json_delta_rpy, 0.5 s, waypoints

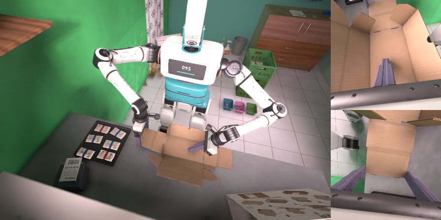R 437 -156 34, 0 -2 -100, 100 7 0, 122. L 428 130 19, 11 -62 -78, -99 -8 -7, 0. Base. Camera 906 124 878, -63 -20 -75, -32 95 2

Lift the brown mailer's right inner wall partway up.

{"right": {"position": {"x": -3.2, "y": 55.7, "z": 79.4}, "rotation": {"roll": -12.0, "pitch": -0.7, "yaw": 0.2}, "grip": 0.94}, "left": {"position": {"x": -3.4, "y": 0.5, "z": -11.8}, "rotation": {"roll": 0.7, "pitch": 0.9, "yaw": 0.0}}}
